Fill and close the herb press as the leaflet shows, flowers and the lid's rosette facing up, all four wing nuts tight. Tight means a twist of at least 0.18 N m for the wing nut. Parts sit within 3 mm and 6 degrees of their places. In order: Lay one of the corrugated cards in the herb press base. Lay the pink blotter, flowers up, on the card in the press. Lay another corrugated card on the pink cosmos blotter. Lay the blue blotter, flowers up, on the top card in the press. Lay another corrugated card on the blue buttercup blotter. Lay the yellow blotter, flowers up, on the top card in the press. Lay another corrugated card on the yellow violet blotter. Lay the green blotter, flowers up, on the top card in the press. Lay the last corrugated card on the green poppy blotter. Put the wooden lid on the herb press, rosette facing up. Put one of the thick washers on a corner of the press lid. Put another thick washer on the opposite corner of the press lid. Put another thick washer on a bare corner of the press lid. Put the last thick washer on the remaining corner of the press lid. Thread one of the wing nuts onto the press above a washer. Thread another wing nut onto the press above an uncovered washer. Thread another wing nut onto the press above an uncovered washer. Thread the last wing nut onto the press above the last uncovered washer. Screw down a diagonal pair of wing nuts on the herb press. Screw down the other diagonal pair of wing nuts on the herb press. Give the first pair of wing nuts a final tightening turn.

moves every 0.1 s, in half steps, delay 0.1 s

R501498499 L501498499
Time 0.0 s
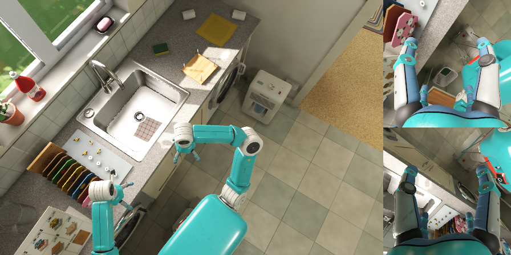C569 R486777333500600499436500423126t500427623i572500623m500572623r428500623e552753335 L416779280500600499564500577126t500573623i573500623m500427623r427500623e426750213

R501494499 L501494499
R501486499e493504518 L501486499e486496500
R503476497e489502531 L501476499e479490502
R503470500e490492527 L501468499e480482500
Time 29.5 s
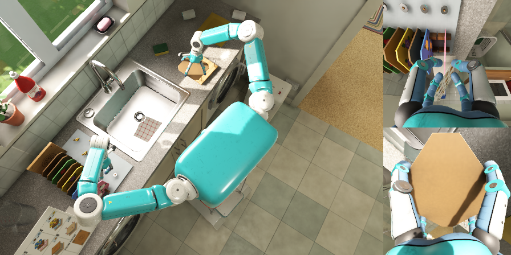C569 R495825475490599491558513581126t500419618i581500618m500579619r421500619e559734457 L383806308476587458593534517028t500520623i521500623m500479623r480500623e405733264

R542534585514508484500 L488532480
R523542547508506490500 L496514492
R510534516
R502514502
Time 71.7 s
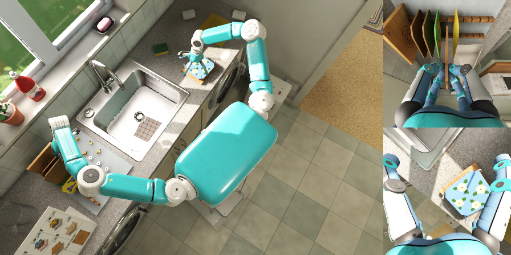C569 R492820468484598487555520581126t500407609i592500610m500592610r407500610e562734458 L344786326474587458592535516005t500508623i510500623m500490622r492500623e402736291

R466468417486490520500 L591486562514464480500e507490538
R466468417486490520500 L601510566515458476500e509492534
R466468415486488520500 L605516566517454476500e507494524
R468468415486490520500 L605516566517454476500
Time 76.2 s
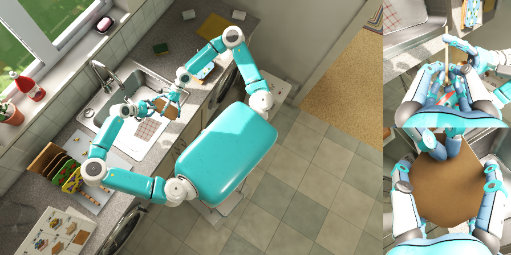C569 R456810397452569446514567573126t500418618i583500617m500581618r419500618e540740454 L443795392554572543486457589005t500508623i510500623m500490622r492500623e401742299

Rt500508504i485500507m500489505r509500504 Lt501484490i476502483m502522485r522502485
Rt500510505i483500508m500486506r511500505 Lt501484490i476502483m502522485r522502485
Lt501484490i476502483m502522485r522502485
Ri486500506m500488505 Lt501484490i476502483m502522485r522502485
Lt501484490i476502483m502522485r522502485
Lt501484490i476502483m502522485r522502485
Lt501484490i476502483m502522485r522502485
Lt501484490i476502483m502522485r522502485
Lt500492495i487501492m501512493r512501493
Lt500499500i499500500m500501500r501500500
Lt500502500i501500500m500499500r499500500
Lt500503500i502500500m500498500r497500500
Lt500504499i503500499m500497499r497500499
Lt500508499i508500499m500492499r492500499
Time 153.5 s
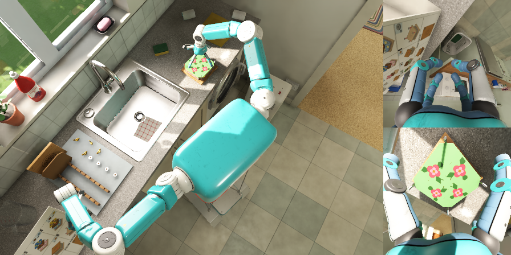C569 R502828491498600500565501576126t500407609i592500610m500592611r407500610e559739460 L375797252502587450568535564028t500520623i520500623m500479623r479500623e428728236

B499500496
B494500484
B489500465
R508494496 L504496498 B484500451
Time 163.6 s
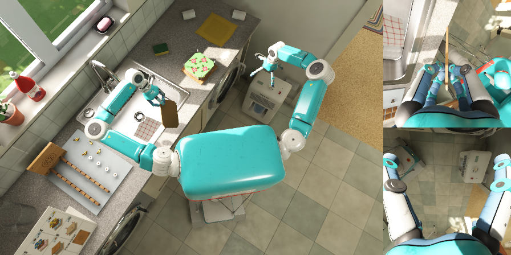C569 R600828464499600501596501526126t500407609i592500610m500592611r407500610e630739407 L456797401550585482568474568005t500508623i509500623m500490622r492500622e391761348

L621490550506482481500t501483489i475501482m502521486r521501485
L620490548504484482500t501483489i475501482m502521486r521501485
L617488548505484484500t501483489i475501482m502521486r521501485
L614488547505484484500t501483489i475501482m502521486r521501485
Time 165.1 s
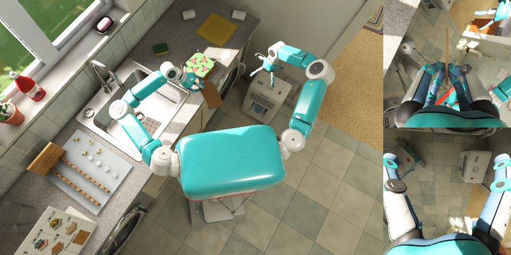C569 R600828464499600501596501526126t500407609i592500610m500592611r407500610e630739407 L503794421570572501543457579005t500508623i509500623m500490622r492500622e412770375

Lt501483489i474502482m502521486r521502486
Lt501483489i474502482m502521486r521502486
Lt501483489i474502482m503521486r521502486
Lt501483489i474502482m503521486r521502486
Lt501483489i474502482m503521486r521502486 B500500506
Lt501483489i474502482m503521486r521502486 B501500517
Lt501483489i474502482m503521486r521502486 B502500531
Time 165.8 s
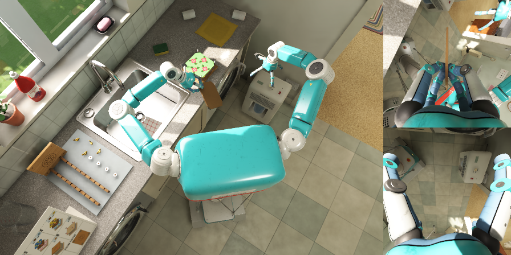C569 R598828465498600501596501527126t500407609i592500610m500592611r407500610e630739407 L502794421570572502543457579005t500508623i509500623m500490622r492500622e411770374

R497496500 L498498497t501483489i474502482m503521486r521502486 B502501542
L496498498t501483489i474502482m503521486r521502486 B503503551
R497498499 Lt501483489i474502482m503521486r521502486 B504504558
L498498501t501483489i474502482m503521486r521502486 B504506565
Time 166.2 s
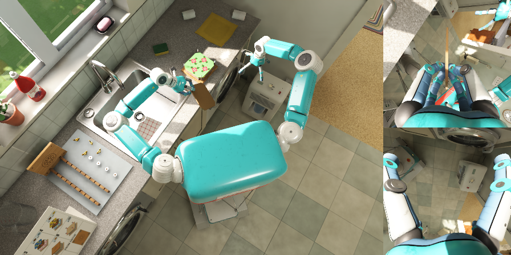C569 R579828474498600501592501540126t500407609i592500610m500592611r407500610e619739419 L489794417569572511531456584005t500508623i509500623m500490622r492500622e407770361

Lt501483489i474502482m503521486r521502486 B504508569
R499498498 Lt501483489i474502482m503521486r521502486 B505511570
L497498499t501483489i474502482m503521486r521502486 B505514565
Lt501483489i474502482m503521486r521502486 B504517562
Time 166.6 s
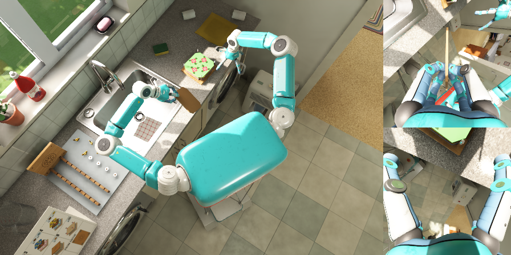C569 R542828483498600501580501560126t500407609i592500610m500592611r407500610e595739440 L469794408564572527511456589005t500508623i509500623m500490622r492500622e401770334

Lt501483489i474502482m503521486r521502486 B503519561
Lt501483489i474502482m503521486r521502486 B502522555
Lt501483489i474502482m503521486r521502486 B502525548
Lt501483489i474502482m503521487r521502486 B501527540
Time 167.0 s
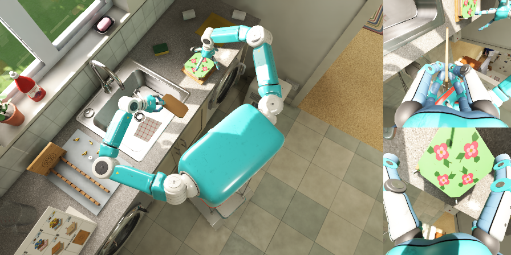C569 R509828486498600500565501576126t500407609i592500610m500592611r407500610e569739454 L452794396557572540492456590005t500508623i509500623m500490622r492500622e402770309

Lt501483489i474502482m503521487r521502486 B500530526
Lt501483489i474502482m503521487r521502486 B499532517
L506496498t501483489i474502482m503521486r521502486 B498533510
R504494496 Lt501482489i474502482m503521486r521502486
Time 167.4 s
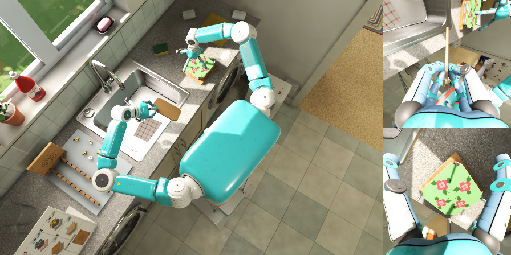C569 R492828485498600500557501582126t500407609i592500610m500592611r407500610e552739460 L445794390553572545483457588004t500508623i509500623m500490622r492500622e405770296

R504496498 Lt501482489i474502482m503521486r521503486
Lt501483489i474502482m503521486r521503486
L504496498t501483488i474502482m503521486r521503486
Lt501482488i474502482m503521486r521503486
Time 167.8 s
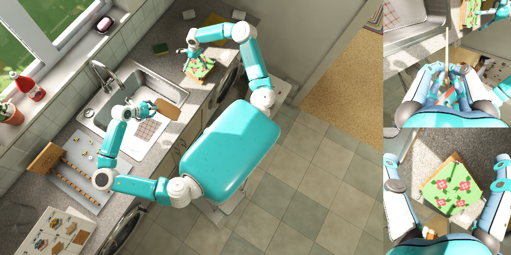C569 R493828485498600500558501582126t500407609i592500610m500592611r407500610e553739460 L445794391553572545484457589004t500508623i509500623m500490622r492500622e404770297

Lt501483489i474502482m503521486r521503486
L500498500t501483489i474503482m503521486r521503486
Lt501483489i474503482m503521486r521503486
Lt501483489i474503482m503521486r521503486
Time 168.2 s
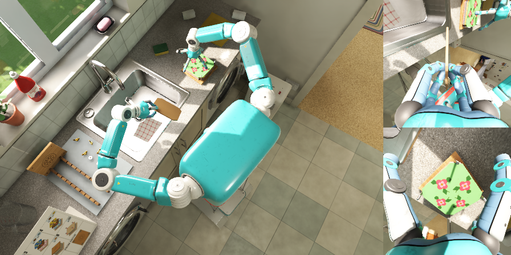C569 R493828485498600500558501582126t500407609i592500610m500592611r407500610e553739460 L445794391553572545484457589004t500508623i509500623m500490622r492500622e404770297

Lt501483489i474503482m503521486r520503486
R500496494 Lt501483489i474503482m503521486r520503486 B500500500
R495490480496498504500 Lt501483489i474503482m503521487r520503487
R488482463492496510500 Lt501483489i474503482m503521487r520503487
R475468427487490516500 L500496492t501483489i474503482m503521487r520503487
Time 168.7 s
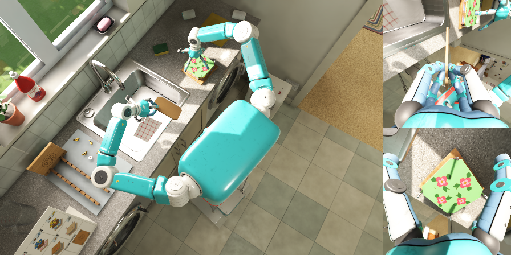C569 R493827485497600499558503581126t500407609i592500610m500592611r407500610e554739461 L445794393554572544484457589004t500508623i509500623m500490622r492500622e403770299

R471456400485488521500 Lt501483489i474503482m503521487r520503487
R471456396481488523500e524478497 L502496496t501483489i474503482m503521486r520503486
R471458398479488523500 L502500506t501483489i474503482m503521486r520503486
R469456396479488525500 Lt501483489i474503482m503521487r520503487
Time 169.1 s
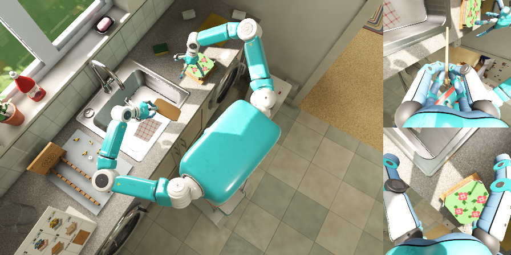C569 R486820465483598487549520585126t500407609i592500610m500592611r407500610e558734460 L445794390553572545484456588004t500508623i509500623m500490622r492500622e404770296

R472456390479488525500 L502496500t501483489i474503482m503521487r520503487
R472456390479488525500 Lt501483489i474503482m503521487r520503487
R468456390477488525500e498500500 Lt501483489i474503482m504521487r520503487
R466456394477488523500e492500500 Lt501483489i474503482m504521486r520503487
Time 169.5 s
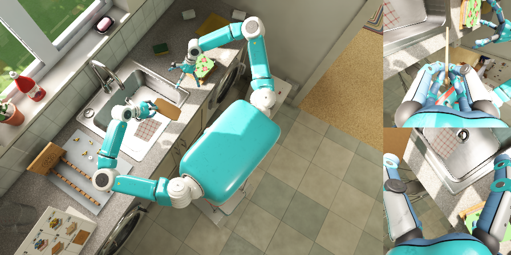C569 R478811441468590470536541584126t500407609i592500610m500592611r407500610e562733460 L445794391553572545483456588004t500508623i509500623m500490623r492500622e404770297

R468456394479488523500e488504499 Lt501483489i474503482m504521486r520503487
R472460394481488523500e484510501 Lt501483489i474503482m504521486r520503487
R473462402481488523500e480512501 Lt501483489i474503482m504521486r520503487
R478470427485490517500 Lt501483489i474503482m504521486r520503487
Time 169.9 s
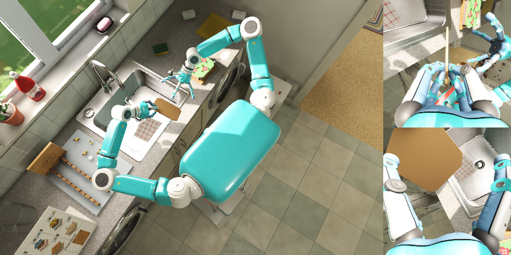C569 R471802418457577453520559578126t500407609i592500610m500592611r407500610e559733460 L445794391553572545483457589004t500508623i509500623m500490623r492500622e404770297

R487480451489494511500 Lt501483489i474503482m504521486r520503487
R495488476 Lt501483489i474503482m504521486r520503487
Lt501483489i474503482m504521486r520503487
Lt501483489i474503482m504521486r520503487
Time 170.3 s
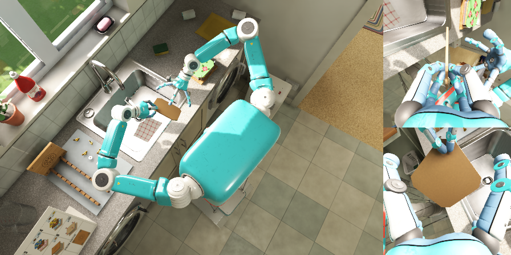C569 R467797406453569445511566574126t500407609i592500610m500592611r407500610e556735460 L445794391553572545483457589004t500508623i509500623m500490622r492500622e404770297

Lt501483489i474503482m504521486r520503487
R500498500 Lt501483489i474503482m504521486r520503487
Lt501483489i474503482m504520486r520503487
Lt501483489i474503482m504520486r520503487
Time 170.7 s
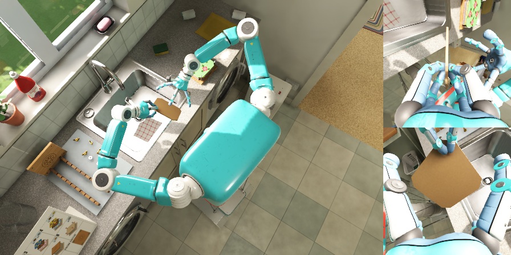C569 R467797406453569445510566574126t500407609i592500610m500592611r407500610e556735460 L445794391553572545483457589004t500508623i509500623m500490622r492500622e404770297

Lt501483489i474503482m504520487r520503487
R500500496 Lt501483489i474503482m504520487r520503487
R493508488 Lt501483489i474503482m504520487r520503487
R483520475 L502498498t501483489i474503482m504520487r520503487
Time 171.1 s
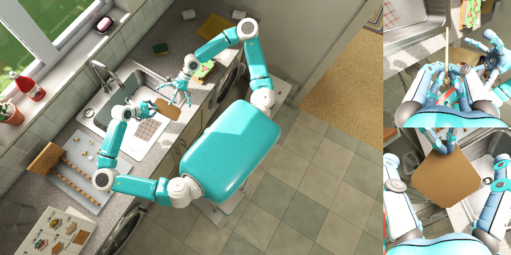C569 R467797406453569445510566574126t500407609i592500610m500592611r407500610e556735460 L445794391553572545483457589004t500508623i509500623m500490622r492500622e404770297

R472534464502502498500 Lt501483489i474503482m504520487r520503487
R466542458502504498500 Lt501483489i474503482m504520487r520503487
R472536462 Lt501483489i474503482m504520487r520503487
R481526473 Lt501483489i474503482m504520487r520503487
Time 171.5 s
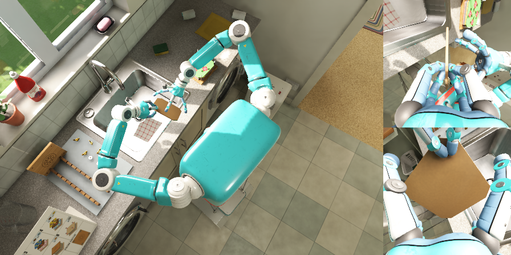C569 R461804399453570446512566575126t500407609i592500610m500592611r407500610e545735457 L445794391553572545483457589004t500508623i509500623m500490622r492500622e404770297

R493512488 Lt501483489i474503482m504520487r520503487
Lt501483489i474503482m504520487r520503487
R502496498 Lt501483489i474503482m504520487r520503487
Lt501483489i474503482m504520487r519503487
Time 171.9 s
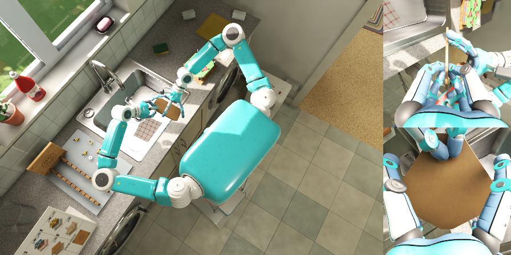C569 R458808396452570447512565575126t500407609i592500610m500592611r407500610e540736455 L445794391553572545483457589004t500508623i509500623m500490622r492500622e404770297

Lt501483489i474503481m504520487r519503487
Rt500502501i499500501m500499501 Lt501483489i474503481m504520487r519504487
Rt500510508i490500507m500491507r509500506 Lt501483489i474503481m504520487r519504487
Rt500513509i488500508m500488508r511500507 Lt501483489i474503481m504520487r519504487
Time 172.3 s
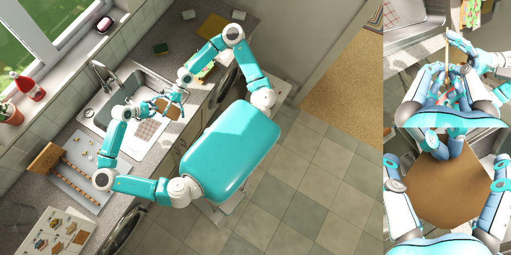C569 R458808396452570447512565575126t500407610i592500610m500592611r407500610e540736455 L445794391553572545483457589004t500508623i509500623m500490622r492500622e404770297

Rt500512509r511500507 Lt501483489i474503481m504520487r519504487
Rt500506504i494500504m500492505r508500505 Lt501483489i474503481m504520487r519504487
Rt500499499i498500501m500499500 Lt501483489i474503482m504520487r519504488
Rt500501500m500498501r501500500 Lt501483489i474503482m504520487r519504488
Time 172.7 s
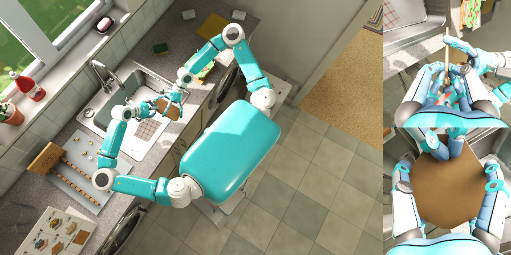C569 R458808396452570447512565575126t500419619i582500617m500582617r418500617e540736455 L445794391553572545484457589004t500508623i509500623m500490622r492500622e404770297

Rt500505502i493500503m500493503r505500502 Lt501483489i474503482m504520487r519504488
Rt500509504i488500506m500487506r511500505 Lt501483489i474503481m504520487r519504487
Ri487500506m500487506r512500506 Lt501483489i474503481m504520487r519504487
Lt501483489i474503481m504520487r519504487
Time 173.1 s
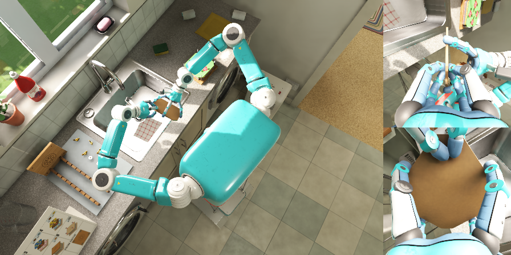C569 R458808396452570447512566575126t500420618i581500618m500581618r419500618e540736455 L445794391553572545484457589004t500508623i509500623m500490622r492500622e404770297

Lt501483489i474503481m504520487r519504487
Lt501483489i474504482m504520487r519504488
Lt501484490i475502483m503519488r518502489
R500498498 Lt501492496i487502493m502510495r509502495
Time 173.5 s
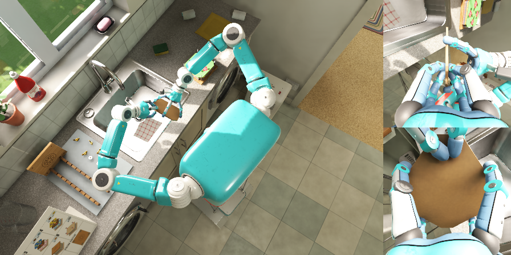C569 R458808396452570447512566574126t500420619i581500618m500581618r419500619e540736455 L445794391553572545484457589004t500508623i509500623m500490622r492500622e404770297

Lt500501500i500500501m500500501r500500499
Lt500502500i502500500m500498500r498500500
Lt500503499i502500499m500497499r497500499
Lt500503499i503500499m500497499r497500500
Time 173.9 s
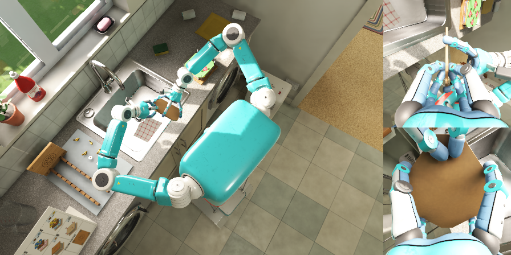C569 R458808396452570447512566574126t500420619i581500618m500581618r419500619e540736455 L445794391553572545484457589008t500510624i511500625m500488623r490500623e404770297

Lt500509500i508500499m500491500r491500500
Lt500511500i511500499m500488500r490500501
Lt500508500i511500499
Lt500503500i505500500m500497500r496500500
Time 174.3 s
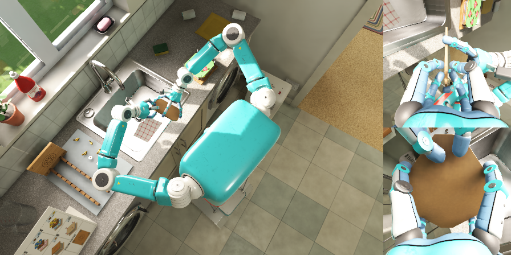C569 R458808396452570447512566574126t500420619i581500618m500581618r419500619e540736455 L445794391553572545484456589023t500518623i517500623m500481623r483500623e404770297

Li500500501m500501501r499500500
L494488492
L483472481
L467452470i499500500
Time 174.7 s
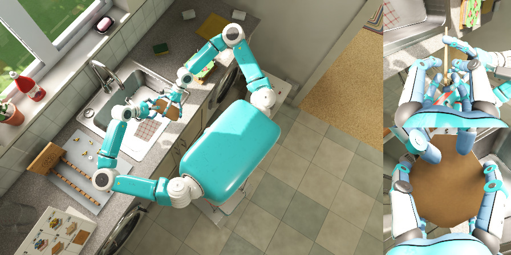C569 R458808396452570447512566575126t500420619i581500618m500581618r419500619e540736455 L445793390553572545483457589029t500521623i522500623m500478623r480500623e404769296

L456436460
R507500510502502498500 L456434458
R516504531506504494500 L468448466
R529508562511506489500 L481468479
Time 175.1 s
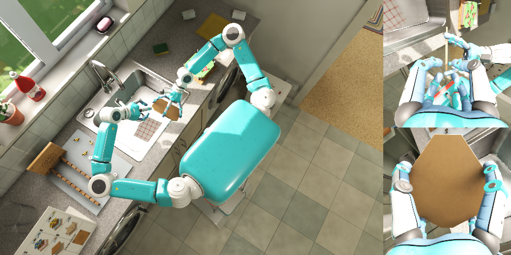C569 R459809397452570447513565575126t500420619i581500618m500581618r419500619e540736455 L436782383553572545483456588029t500521623i521500623m500479623r480500623e403764289

R541514590513508483500
R550520609515512479500e549484513
R554522615517512477500
R552520615519512477500
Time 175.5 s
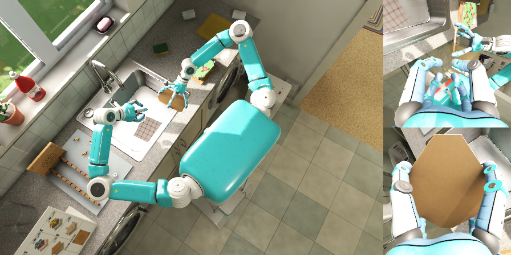C569 R467812415458580457525556579126t500420619i581500618m500581618r419500619e549734458 L433778381553572545483456589029t500521623i521500623m500479623r480500623e403762287

R552520615519512477500
R552520615519512477500e528492503 L502496500
R552522615519512477500e520494501
R552522615519512477500e514500503
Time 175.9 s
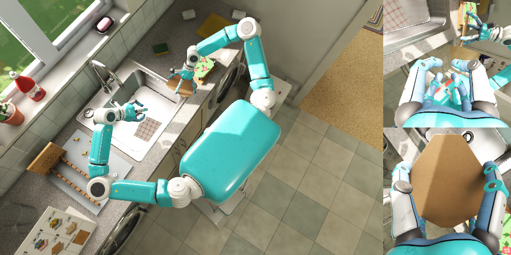C569 R478818440470591472541539583126t500420619i581500618m500581618r419500619e557732459 L433778381553572545483457589029t500521623i521500623m500479623r480500623e403762288

R552520615517512479500e510502503
R552520615517512479500
R552522615519514477500
R550524611519512477500e497530510
